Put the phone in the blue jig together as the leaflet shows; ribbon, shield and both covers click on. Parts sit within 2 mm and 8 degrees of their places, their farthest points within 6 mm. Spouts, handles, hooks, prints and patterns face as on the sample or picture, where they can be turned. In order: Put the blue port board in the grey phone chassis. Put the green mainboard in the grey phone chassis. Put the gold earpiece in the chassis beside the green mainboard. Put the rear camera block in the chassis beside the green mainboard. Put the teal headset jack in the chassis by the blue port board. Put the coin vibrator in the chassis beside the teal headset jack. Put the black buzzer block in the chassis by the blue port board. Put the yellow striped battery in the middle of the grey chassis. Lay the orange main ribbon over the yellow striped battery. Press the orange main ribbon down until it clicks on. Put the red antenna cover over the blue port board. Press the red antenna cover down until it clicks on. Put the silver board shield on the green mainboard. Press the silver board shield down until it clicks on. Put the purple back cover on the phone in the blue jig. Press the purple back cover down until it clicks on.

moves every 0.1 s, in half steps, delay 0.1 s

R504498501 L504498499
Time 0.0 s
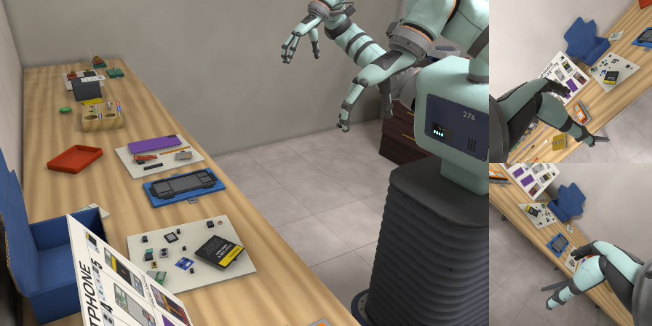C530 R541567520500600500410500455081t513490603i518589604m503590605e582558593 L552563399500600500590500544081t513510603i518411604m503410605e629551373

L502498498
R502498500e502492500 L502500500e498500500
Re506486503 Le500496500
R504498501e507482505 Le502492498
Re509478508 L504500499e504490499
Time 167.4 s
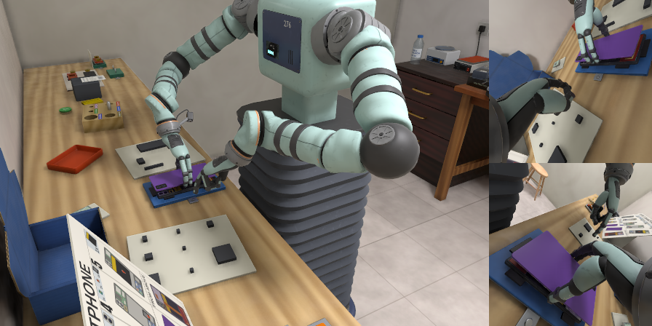C530 R459635477500600500544500410075t514496605i517583605m504583606e445584569 L484628441500600500600500497000t527434580i524408602m505466554e559572388

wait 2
R503508504
R504516504499498502500
R504518504
R503516504499498502500
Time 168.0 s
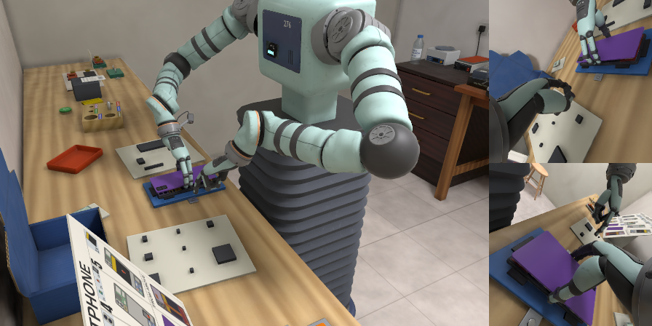C530 R459637477500600499545500410075t514496605i517583605m504583606e446585569 L484628441500600500600500497000t527434580i524408602m505466554e559572388

R502508501499500502500
R502500501
hold
hold
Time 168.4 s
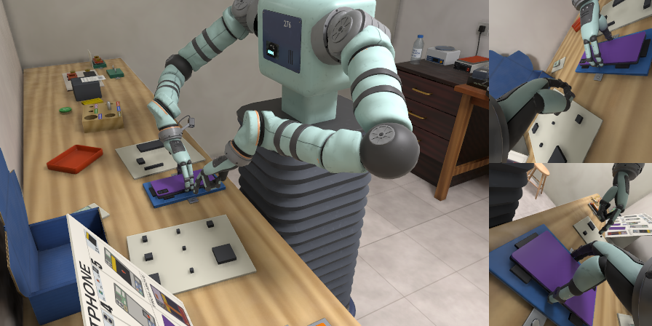C530 R459640477499600499545500411075t514496605i517583605m504583606e447587569 L484628441500600500600500497000t527434580i524408602m505466554e559572388

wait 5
R502496501
hold
hold
Rt501516501m499496500
R500498500501498498500
hold
Rt500512501i500492501m500497500
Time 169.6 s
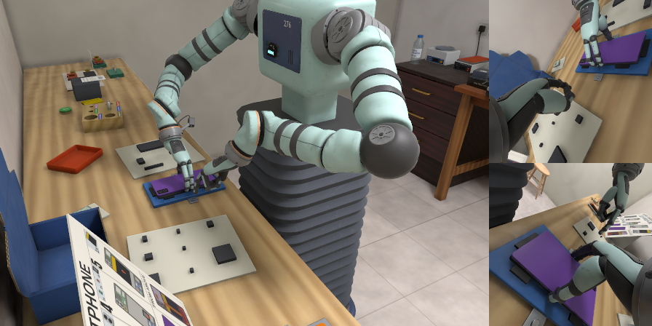C530 R459640477499600499545500411075t514496605i517583605m503584605e446586569 L484628441500600500600500497000t527434580i524408602m505466554e559572388

Rt500504501i500497501m500499500
Rt500499500i500501500m501500500
Rt500499500i500501500m500501500
R501498503t500499500i500502500m500502500
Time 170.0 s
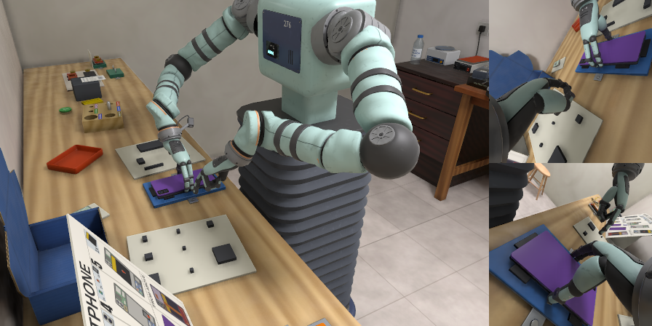C530 R459640477499600500546500411077t514494604i517584605m503584605e446586569 L484628441500600500600500497000t527434580i524408602m505466554e559572388

Rt500498500i500502500m500503500
hold
Ri500501500
Rt499499500
hold
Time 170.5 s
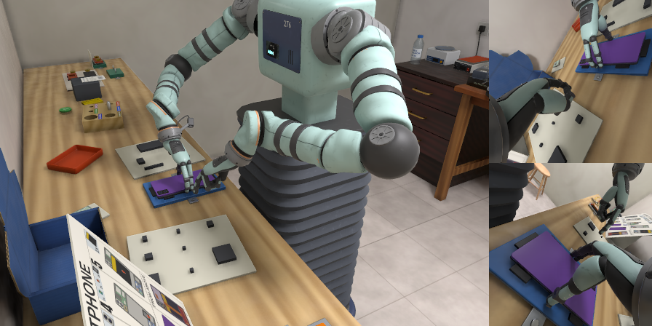C530 R459640477499600500546500411081t514491604i517587605m503587605e446586569 L484628441500600500600500497000t527434580i524408602m505466554e559572388

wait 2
R501478503500502500500
R500458509500506500500
R492446530500522500500
R485446553500542500500 L500498504
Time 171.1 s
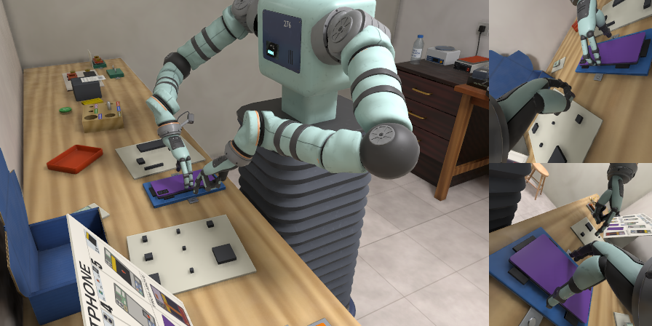C530 R459636478499600500544500410081t513491604i517587605m503587605e445584570 L484628441500600500600500497000t527434580i524408602m505466554e559572388

R480462571500554500500 L494496521
R476482580500560500500e529500590 L487496540
R474494579500562500500e540510585 L479496561
R475498577500562500500 L473498576
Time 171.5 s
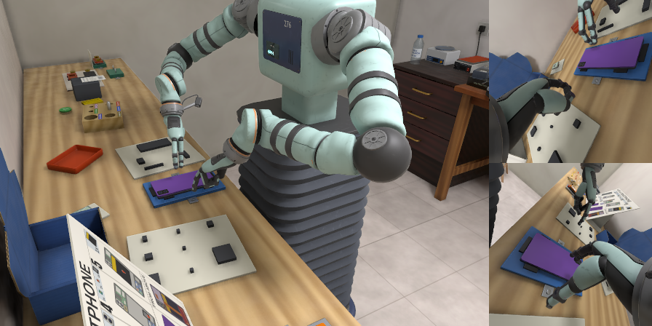C530 R454628491499600500507500400081t513491604i517587605m503587605e447581588 L482628445500600500600500497000t527434580i524408602m505466554e556575389

R476498575500560500500 L471498581e428550545
R478498572500556500500 L471498581e428546549
R480500566500548500500 L471506580e437546555
R484498559500538500500 L474516574e449542557
